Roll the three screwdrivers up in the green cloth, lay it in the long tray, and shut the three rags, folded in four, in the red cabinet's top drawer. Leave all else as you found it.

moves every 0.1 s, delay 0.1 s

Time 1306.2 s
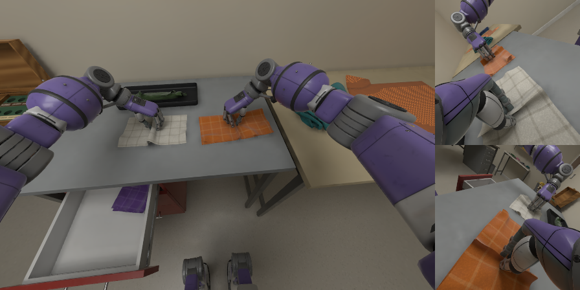C555 R516610355500600500402500480004t515533626i522550626m504553626r487549622e572552299 L436610351500600501400500493008t515469626i521445626m504445626r487449622e408553280 E495555

R501503501t501511497i499495498m501497498 Li500507498m500506499
Rt502523493i498490496m501496497 Li500502499m500506499
Rt503533487i497484493m501493495 Lt501488497i500505498m500503498
Rt504536484i497481491m501491495 Lt502476493i499511496m500505497
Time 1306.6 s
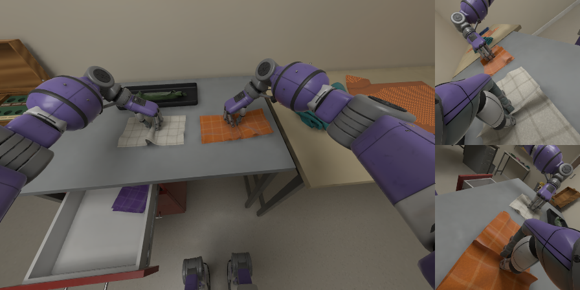C555 R517610355500600500402500480003t515534625i522550626m504552626r487547621e572552299 L436610351501600501400501493004t514469625i521448626m504450626r487453622e408553280 E495555

Rm501490495 Lt504467487i498517493m501507496
Lt504466485i498518492m501509495
Li497518491
Rt504534485 Lt504467485
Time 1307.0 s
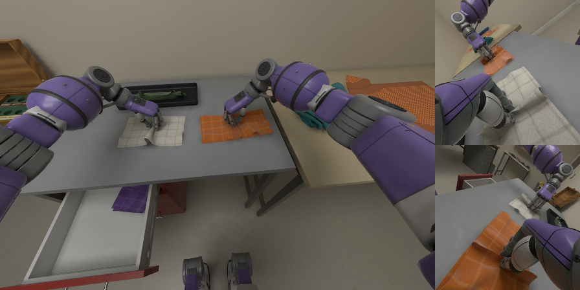C555 R517610355500600500402500480001t515535625i522550625m505552626r487547621e572552299 L436610351500600501400501493001t515465625i522450626m504449626r487452622e408553280 E495555

hold
hold
R500499500 L500500499e497496501
R500496500 L500496499
R500492500 L499492500
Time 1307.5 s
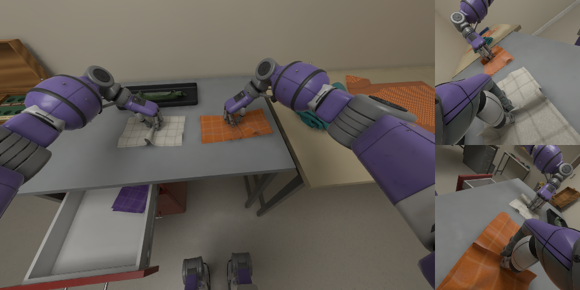C555 R517610355500600500402500480000t515536625i522550626m505552626r487547621e572552299 L436610350500600500400500493000t515465625i522449626m504449626r487452622e407552280 E495555

R500488499 L500489500
R501486499 L500487500
R500486500 L500486499
R500487500 L500486499
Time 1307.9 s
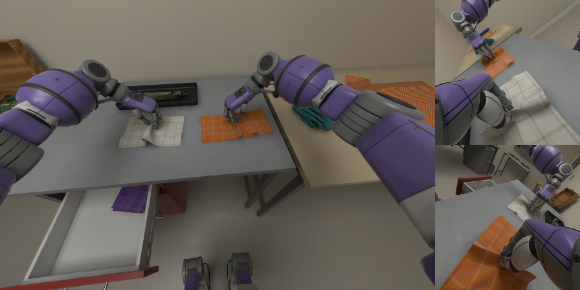C555 R517605355500600500402500480000t515536625i522550626m505552626r487547621e574550299 L436605350500600500400500493000t515465625i522449626m504449626r487452622e406551280 E495555

R500487499 L500487499
R500487499 L500487500
R500487500 L500487500
R500487500e503491502 L500486500
